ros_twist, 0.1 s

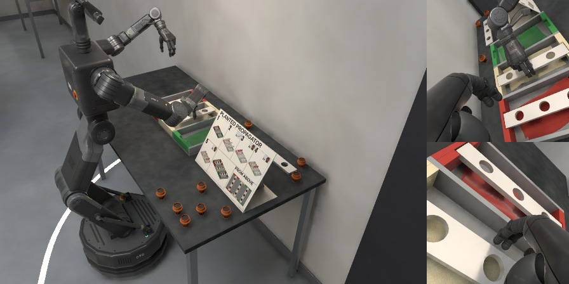R 510 4 55, 2 0 -100, 0 100 0, 68, tips 15 5 124, 23 88 126, 6 88 125, -10 40 65, -22 39 59. L 523 297 333, -1 0 -100, -20 98 0, 72, tips 15 -3 124, 24 -90 126, 6 -90 125, -10 -40 66, -21 -39 60. Base. Camera -346 -1575 1157, 44 68 -59, 84 -54 1

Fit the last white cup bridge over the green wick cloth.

right_twist: {linear: {x: -0.004, y: 0.005, z: 0.014}, angular: {x: 0.00, y: 0.00, z: 0.00}}
right_gripper: {position: 0.068}
right_thumb: {thumb_x: 0.000, thumb_y: 0.000, thumb_z: 0.000}
right_index: {index_x: 0.000, index_y: 0.000, index_z: 0.000}
right_middle: {middle_x: 0.000, middle_y: 0.000, middle_z: 0.000}
right_ring: {ring_x: 0.000, ring_y: 0.000, ring_z: 0.000}
right_little: {little_x: 0.000, little_y: 0.000, little_z: 0.000}
left_twist: {linear: {x: 0.000, y: 0.000, z: 0.000}, angular: {x: 0.00, y: 0.00, z: 0.00}}
left_gripper: {position: 0.072}
left_thumb: {thumb_x: 0.000, thumb_y: 0.000, thumb_z: 0.000}
left_index: {index_x: 0.000, index_y: 0.000, index_z: 0.000}
left_middle: {middle_x: 0.000, middle_y: 0.000, middle_z: 0.000}
left_ring: {ring_x: 0.000, ring_y: 0.000, ring_z: 0.000}
left_little: {little_x: 0.000, little_y: 0.000, little_z: 0.000}
cmd_vel: {linear: {x: 0.000, y: 0.000}, angular: {z: 0.00}}
